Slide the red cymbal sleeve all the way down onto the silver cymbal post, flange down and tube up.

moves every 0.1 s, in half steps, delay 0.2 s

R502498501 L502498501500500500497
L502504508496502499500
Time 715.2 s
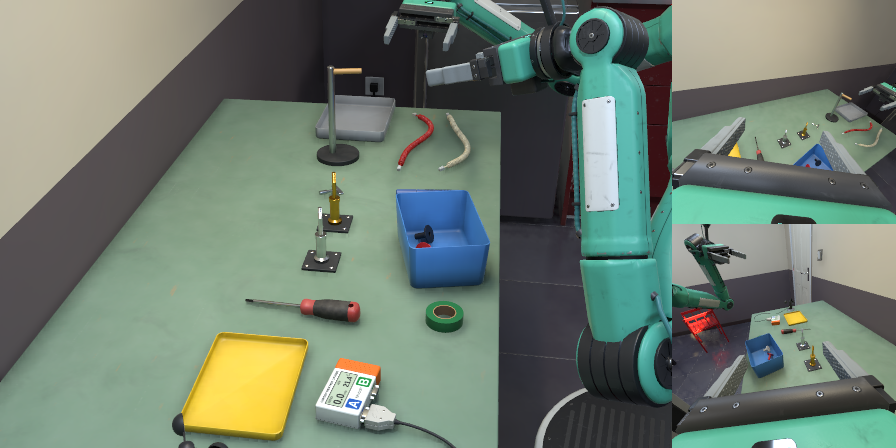C531 R536630641469526408405495530110e632664692 L537597510428535559566508575110e581656430

L503514518486506496492
L503528537472512496500
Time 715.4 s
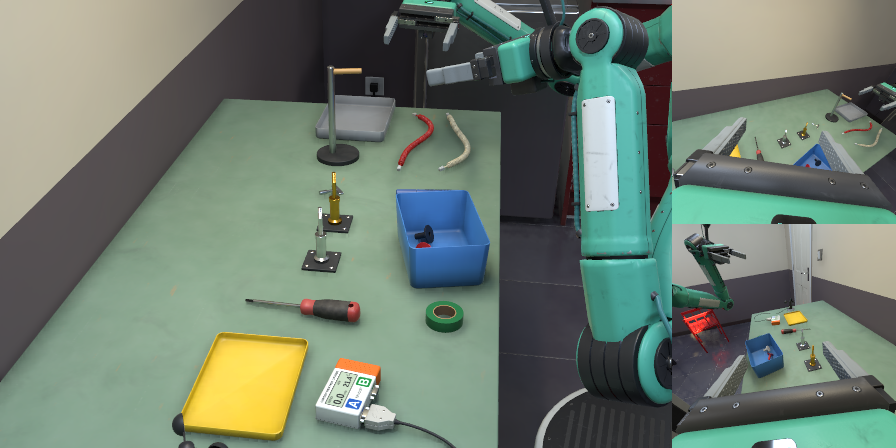C531 R536630641470526408405495530110e632664692 L537597511428537559566509575107e581655429

L502544556459516496500
L503548558457516496491
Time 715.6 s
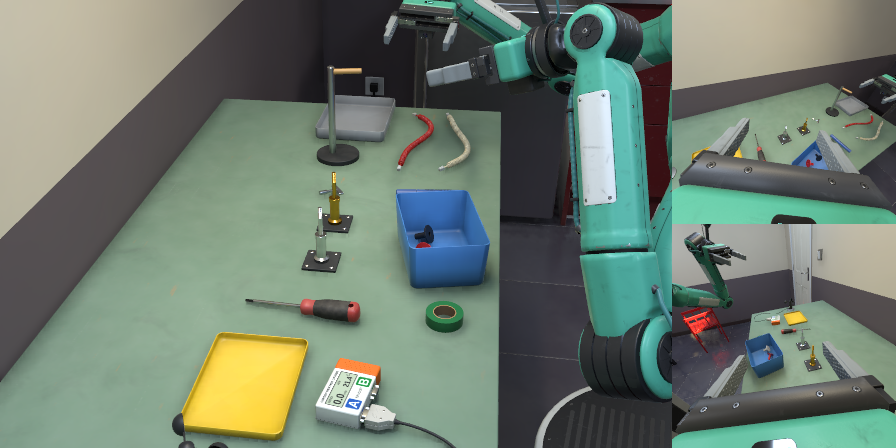C531 R536630641470526408405495530110e632663692 L537600514432544558569514571099e581649426

L503544545465514496500e491400478
R504498499 L505540536472512496500e463460515
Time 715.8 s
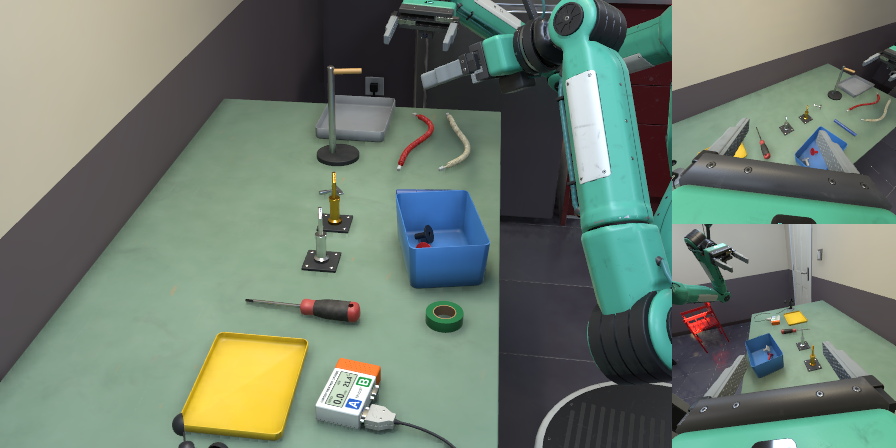C531 R536630641469526408405495530110e632663692 L537606521436555554574524563090e582635420

L502538535474512495500e433508549
L500546542469518493491e416530575
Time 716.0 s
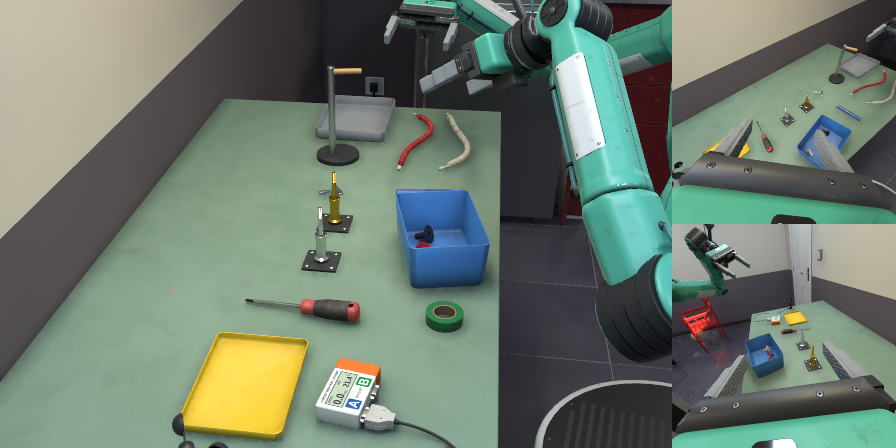C531 R536630641469526408405495530110e633664692 L537611525439562550577530557090e578629421

L503562558457526490500e403530596
L505576567448532488491e407514601
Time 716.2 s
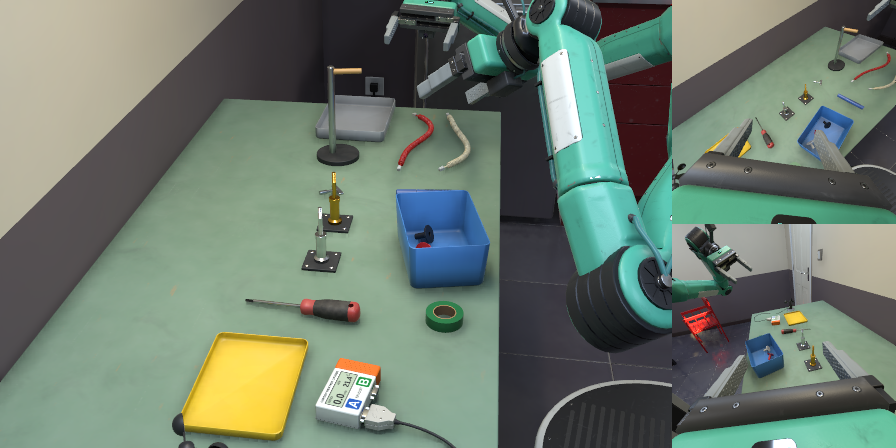C531 R536630640470526408405495530110e632664692 L536616529444569546581534548081e569633429

L507580567448536486500e427486583
L508582560452538485491e445466567
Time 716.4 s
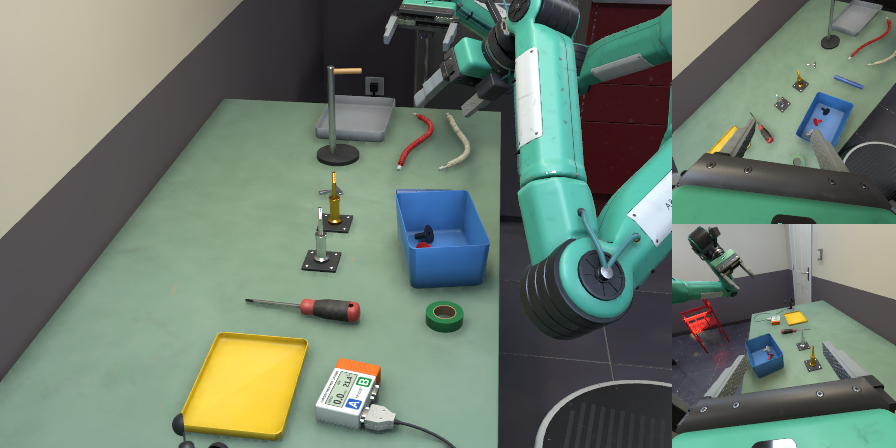C531 R536630640470526408405495530110e632664692 L536624536453579538587537531072e559634440

L508584554455540482500e453462560
L507586550456542480490e456466557
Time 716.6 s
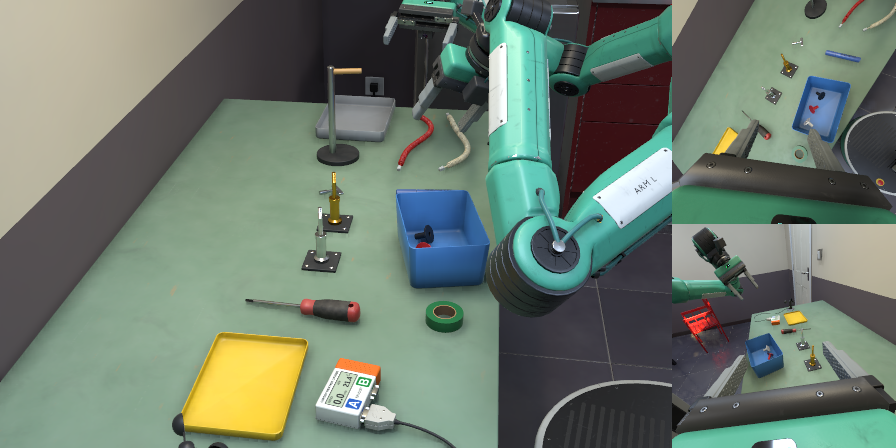C531 R536630641469526408405495530110e633664692 L537636545465590526594535506063e552630447

L506586548460544479500e461474564
L507586544464544477493e465486565
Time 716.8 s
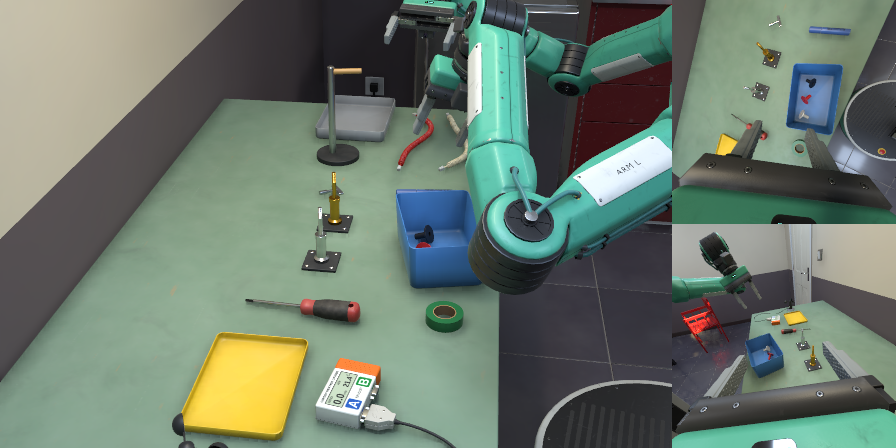C531 R536630641469526408405495530110e633664692 L537643549473595518595529490053e547626454

L507588538468546478500e471490563
L505590532473544481497e477504557
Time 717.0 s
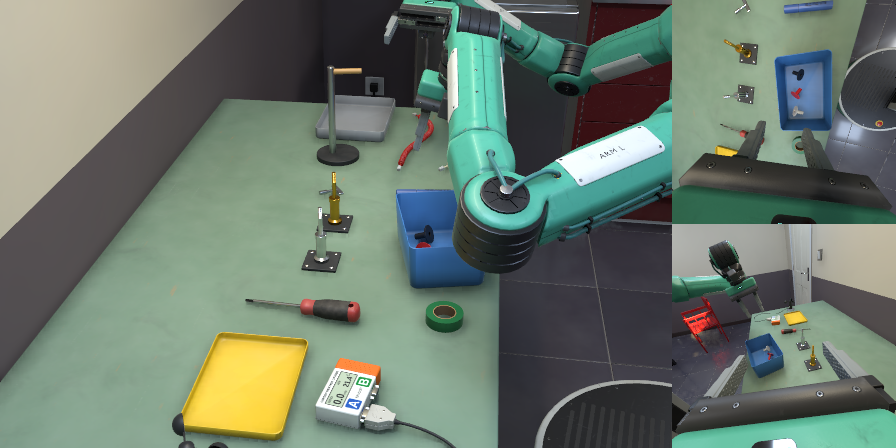C531 R536630641469526408405495530110e633664692 L537652554484598507594517471046e543624461

L503592524481538487500
L503590516489528493500
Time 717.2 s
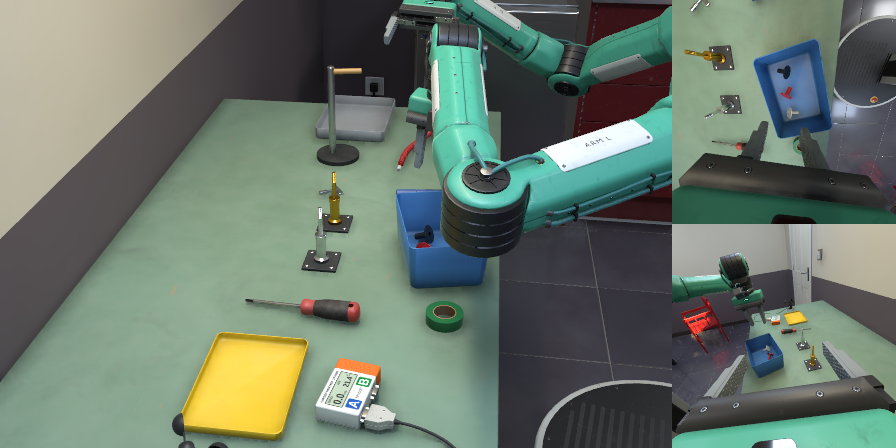C531 R536630641470526408405495530110e633664692 L538665559494600497587504450043e541624467

L502580508497516497500
L502560501500508500500
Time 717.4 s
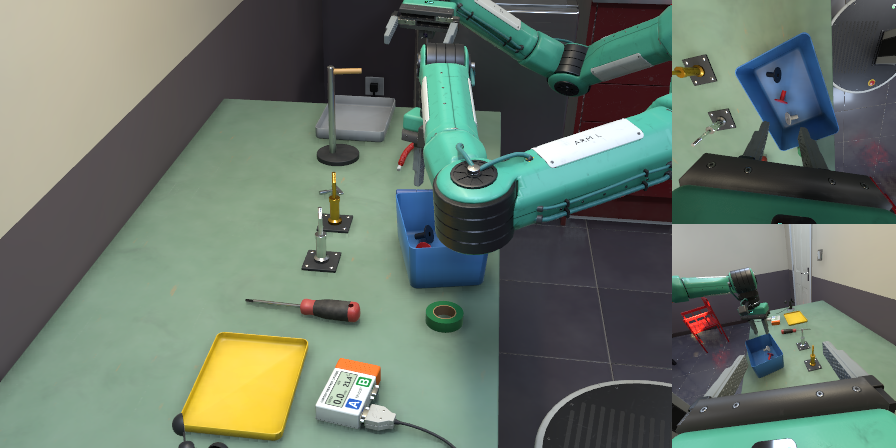C531 R536630641469526408405495530110e633664692 L538673560496600494582500443043e540629470

L502536499
L502516499
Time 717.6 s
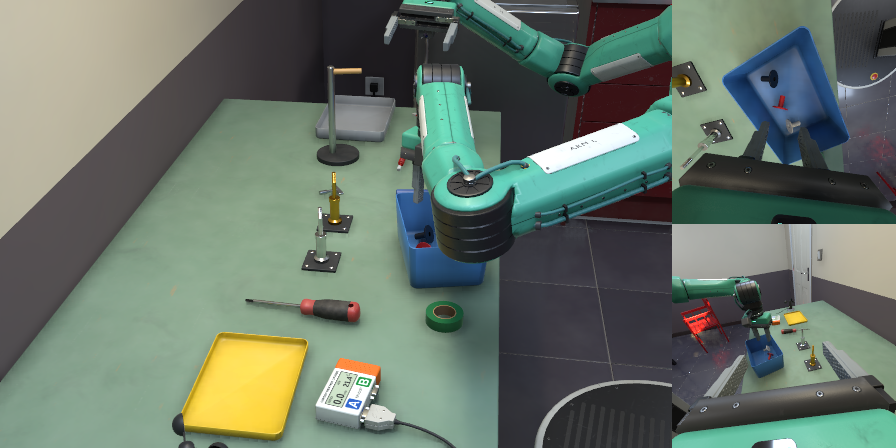C531 R536630641469526408405495530110e633664692 L538680560496600494580499441043e541632471

L502506499
hold
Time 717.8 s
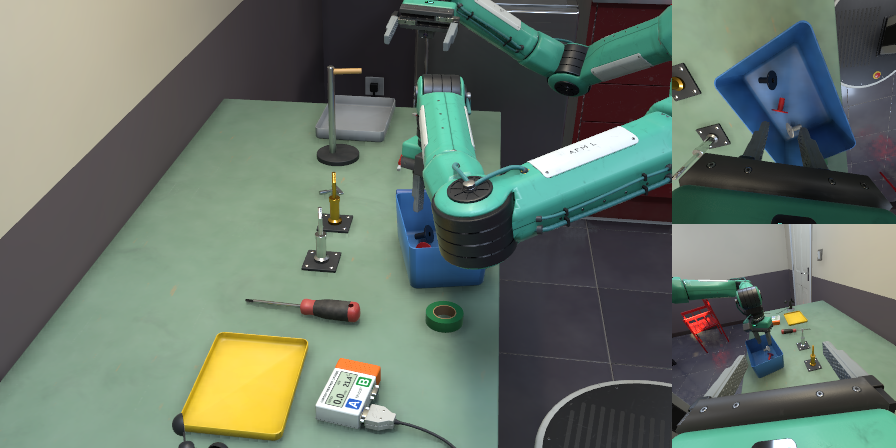C531 R536630641469526408405495530110e633664692 L538682560496600494580500440043e541633471

hold
hold
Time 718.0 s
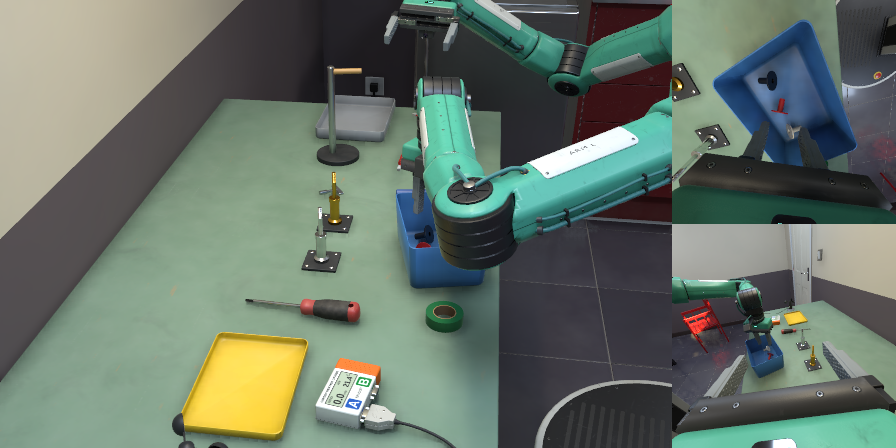C531 R536630641469526408405495530110e633664692 L538683560496600494580500440043e541633470

hold
L501496498
hold
L504496499
hold
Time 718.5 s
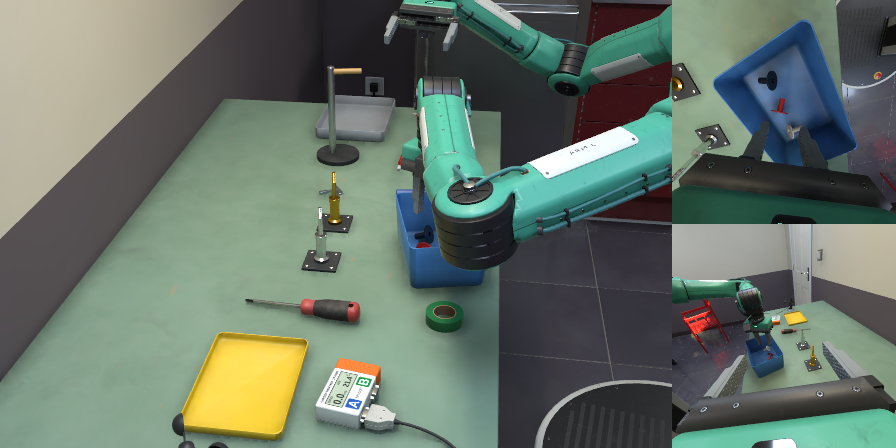C531 R536630641470526408405495530110e633664692 L538682560496600494580500441043e541633470

L502498499
hold
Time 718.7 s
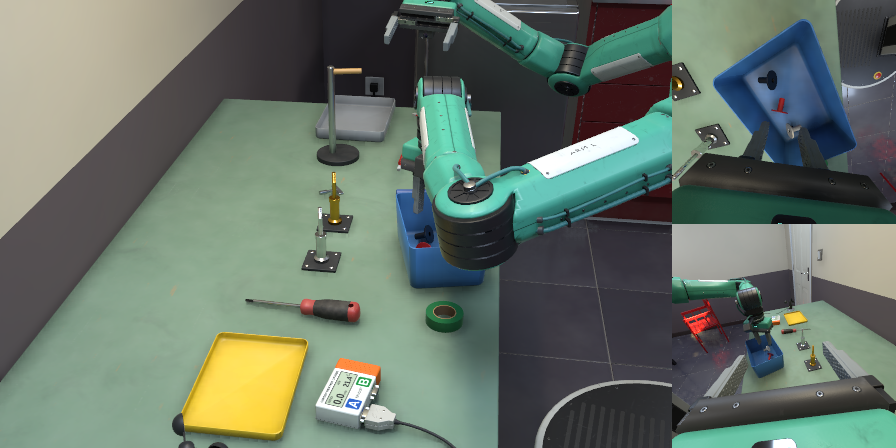C531 R536630641470526408405495530110e633664692 L538682560496600494580500441043e541633470

L500506500
L498520501499504502500
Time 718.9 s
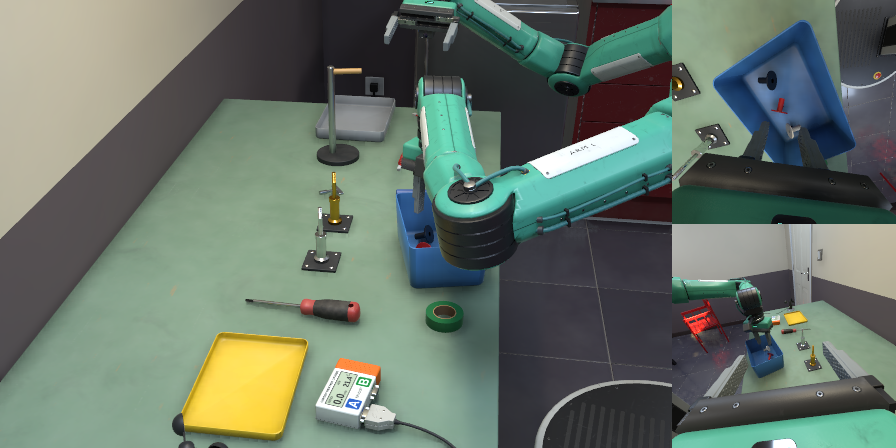C531 R536630641469526408405495530110e633664692 L538682560496600494580500441043e541633470

L497542503497506503500
L495566504497506503500
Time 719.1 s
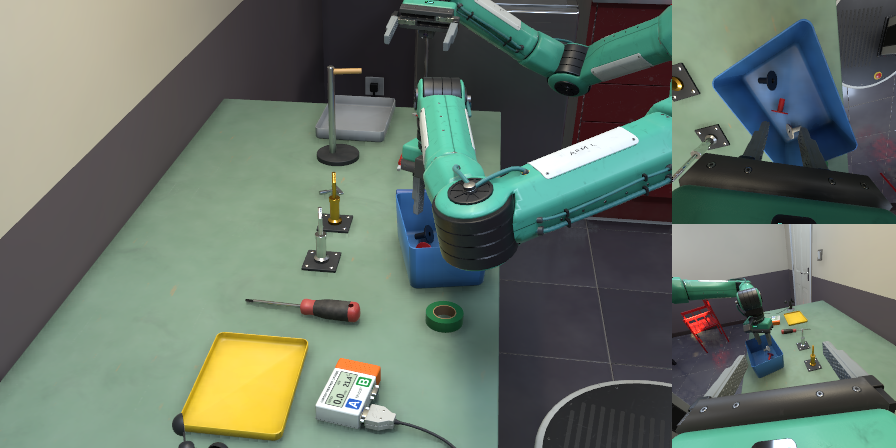C531 R536630641469526408405495530110e633664692 L537685560495600493579500439043e541634471

L494576502497504503500
L496564499
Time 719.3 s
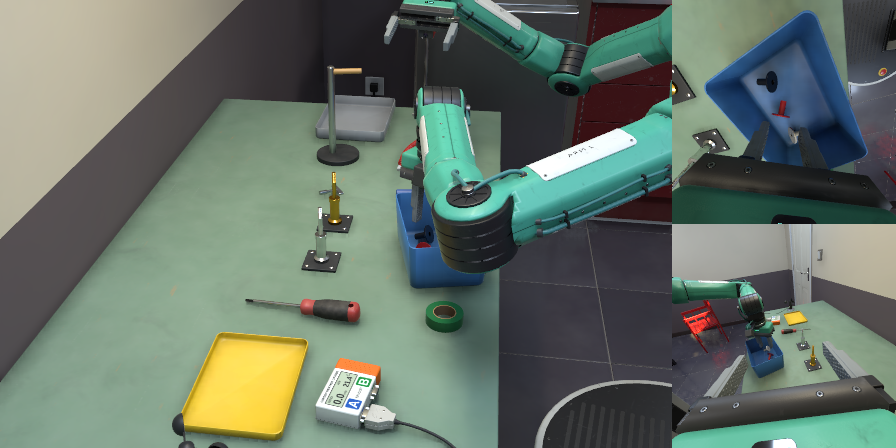C531 R536630641469526408405495530110e633664692 L537694561494600492578500437043e542637472

L499544498
L502526499
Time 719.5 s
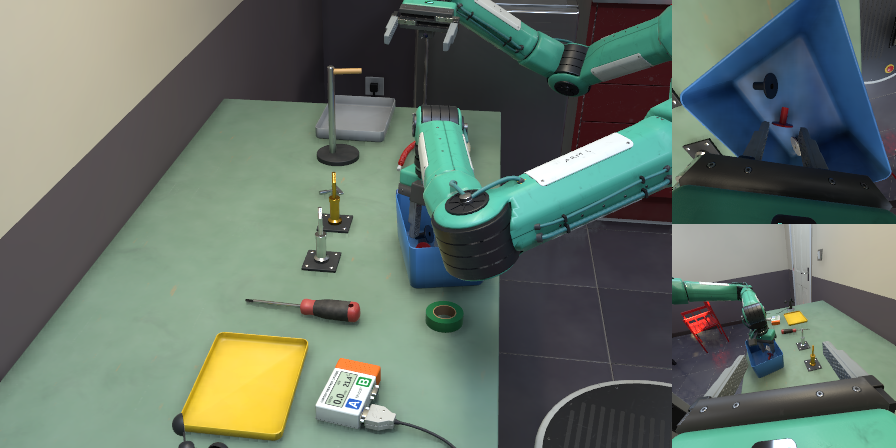C531 R536630641469526408405495530110e633664692 L536699561494599492578500437043e542640472

L500512500
L500504500
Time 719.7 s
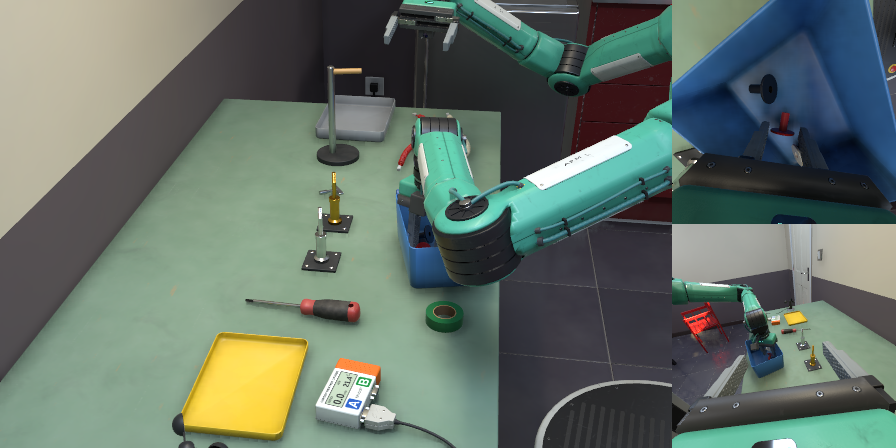C531 R536630641469526408405495530110e633664692 L536702561493599492578500437043e543641473

hold
hold
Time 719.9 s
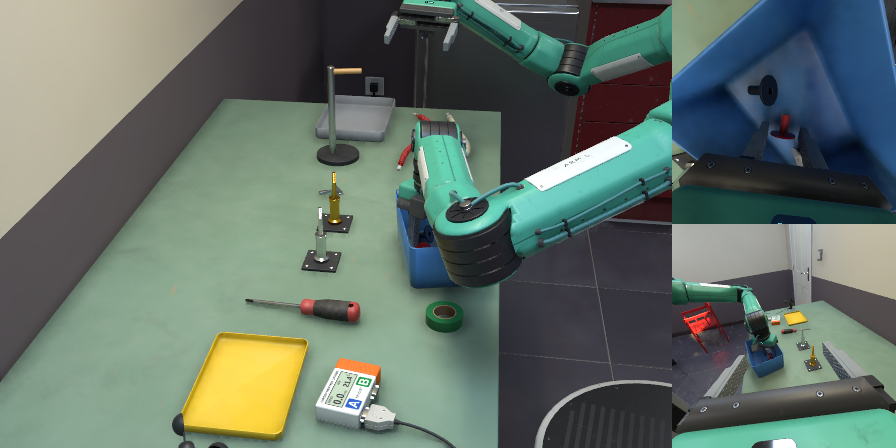C531 R536630641469526408405495530110e633664692 L536703561493599492578500437043e543642473

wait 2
L502498501500502500497
hold
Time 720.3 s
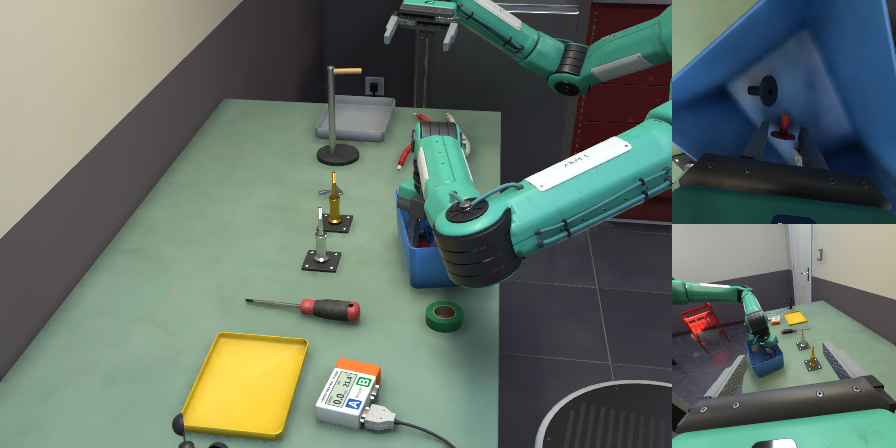C531 R536630641469526408405495530110e633664692 L536703561493599492578500437043e543642473

L502498501500500500497
hold
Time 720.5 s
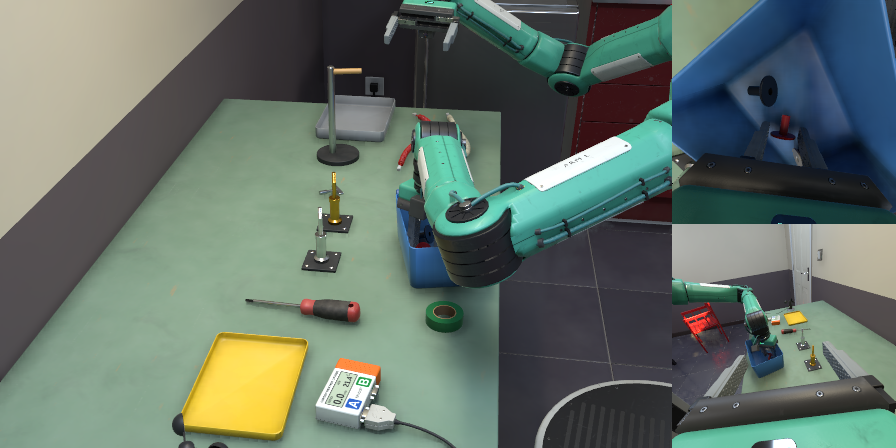C531 R536630641469526408405495530110e633664692 L536703561493599492577500437040e543642473

L502498499500500500497
hold
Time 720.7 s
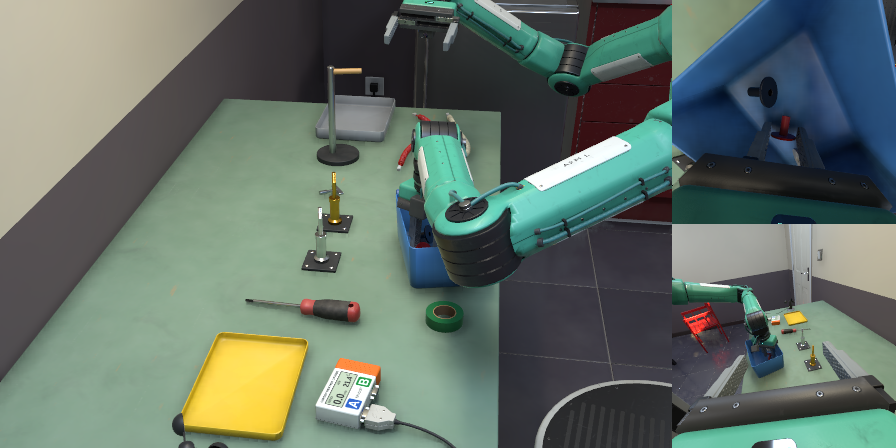C531 R536630641469526408405495530110e633664692 L536703562493599492578500437037e543642473

L502498499500500500497
hold
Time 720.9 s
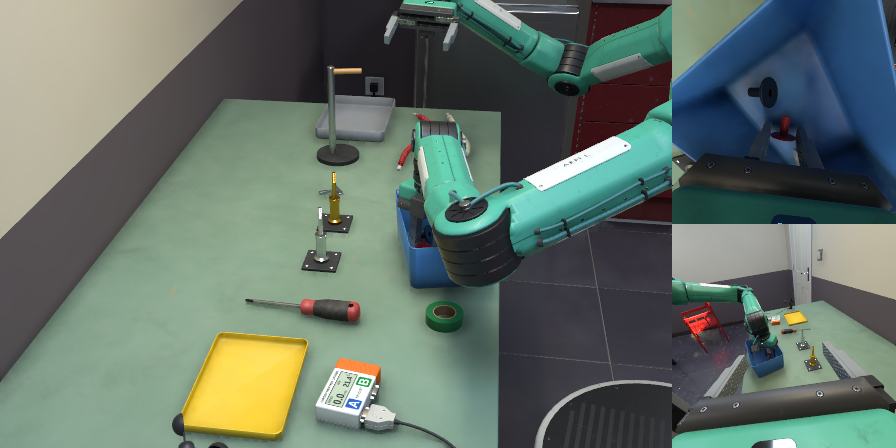C531 R536630641469526408405495530110e633664692 L536703562494599492578500437036e543642473

L501496498
L501482498
L502464499
L502438499
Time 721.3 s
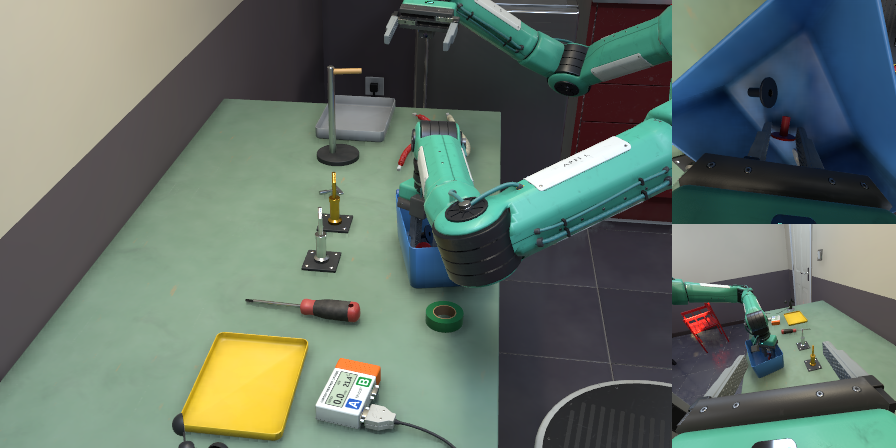C531 R536630641470526408405495530110e633664692 L536703561494599492578500437036e542641473

L502416499
L500402500502498499500
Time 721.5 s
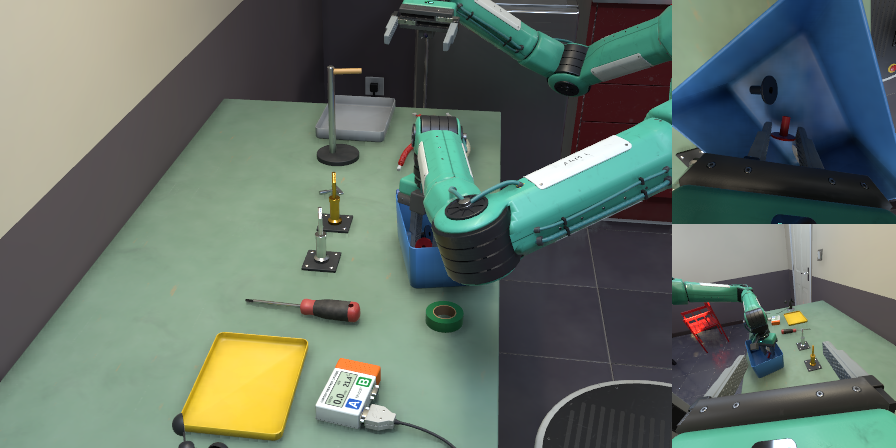C531 R536630641470526408405495530110e633664692 L536696561493599492578500437036e542639473

L496402499505492496500
L487414498512482492500
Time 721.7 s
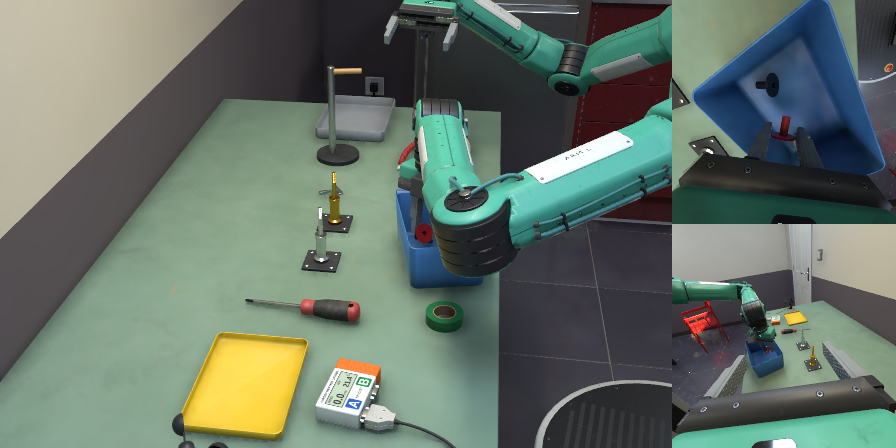C531 R536630641470526408405495530110e633664692 L536688561493599492578500437036e541634473

L477430499519470488500
L460446497527458486500
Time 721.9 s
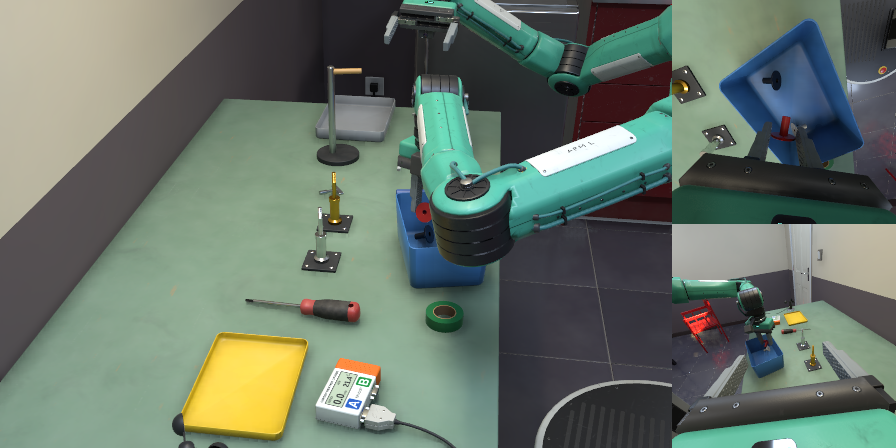C531 R536630641470526408405495530110e633664692 L535677561495600495580501440036e540631471

L444458496531450486500
L426472491530446489500e518498455
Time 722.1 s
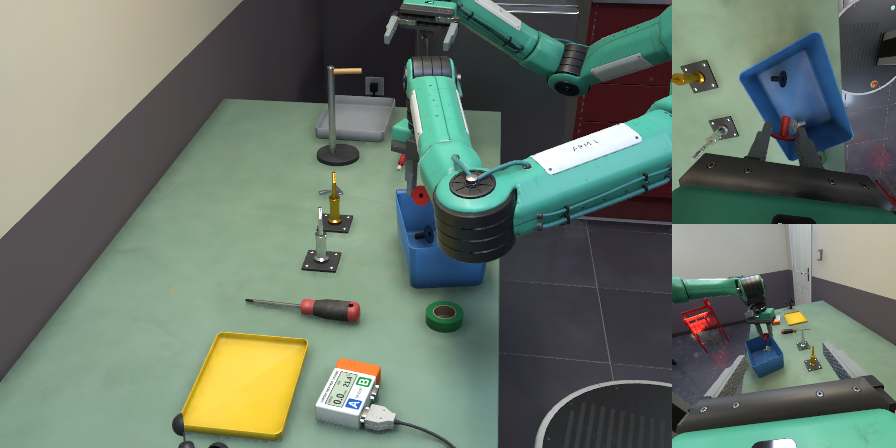C531 R536630641469526408405495530110e633664692 L530669561502600506590501456036e542630467

L413480488529444491500
L402486487528442496500
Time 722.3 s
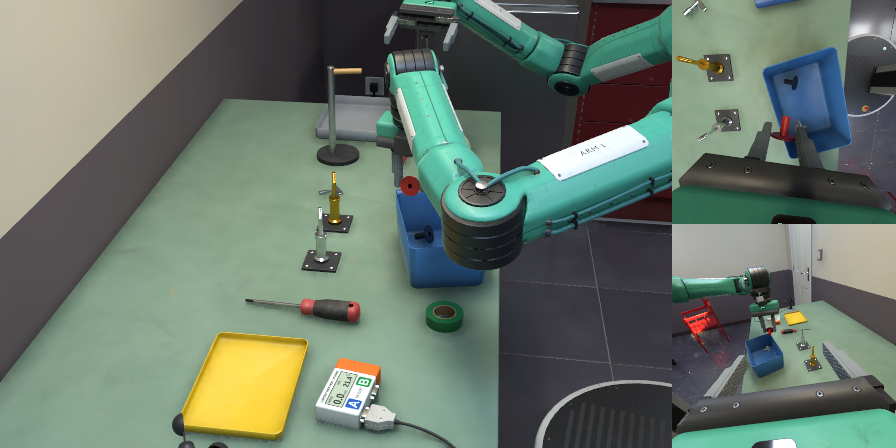C531 R536630641469526408405495530110e633664692 L525667561503599515595501470036e544629462

L397492485527442500500
L392498482526442505500
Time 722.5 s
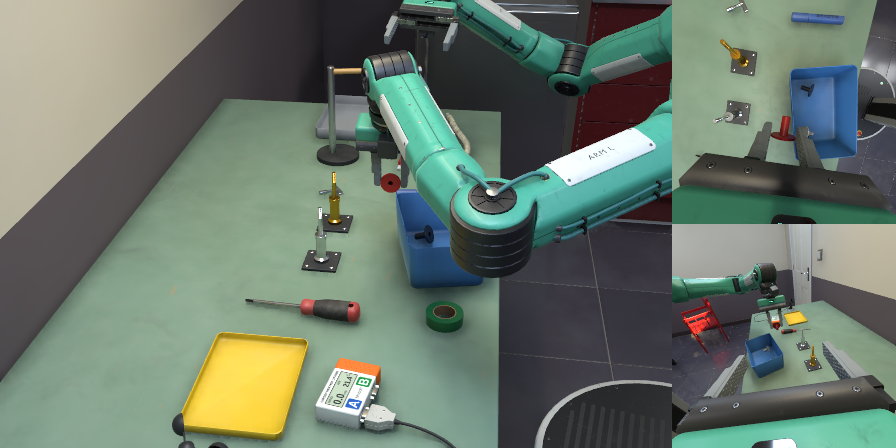C531 R536630641469526408405495530110e633664692 L515665560502596526600500492036e546630458

L392504480525444507500
L392514480524444510500
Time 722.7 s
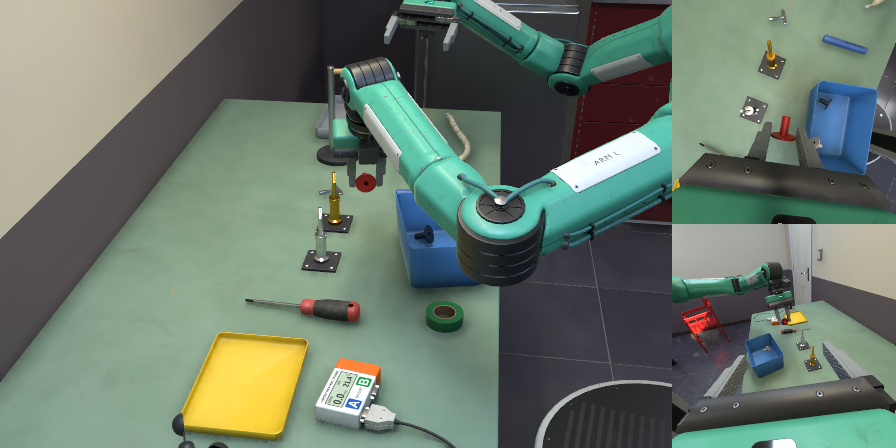C531 R536630641469526408405495530110e633664692 L503664558495593536599500514036e547631456

L396524481522446512500
L401536482520448513500
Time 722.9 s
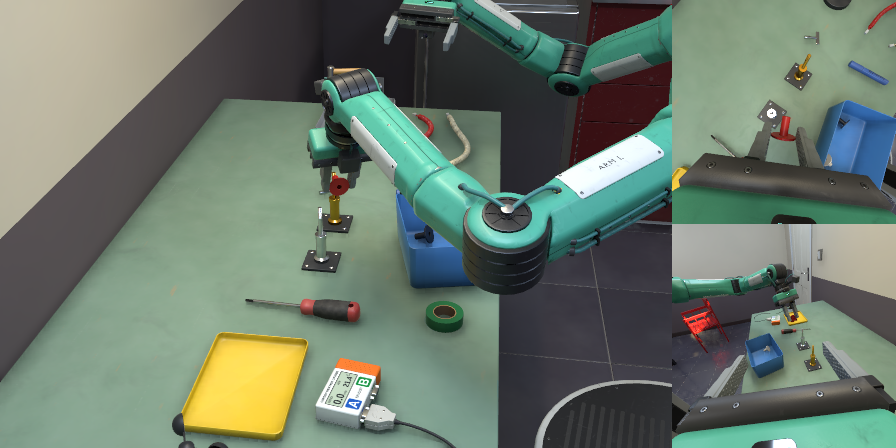C531 R536630641469526408405495530110e633664692 L491665556484589542594500535036e549633454

L409550481519450515500
L423564486515454516500
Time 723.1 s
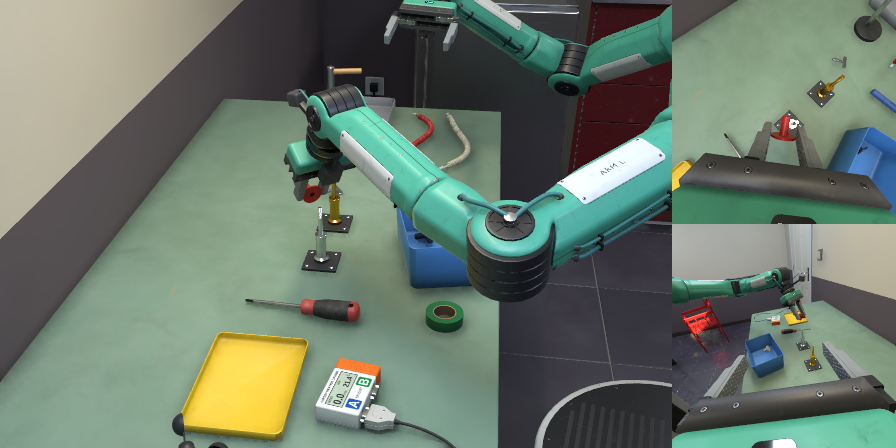C531 R536630641469526408405495530110e633664692 L479668553472585545585500553036e549636454

L438574487513460515500
L457582490510468512500
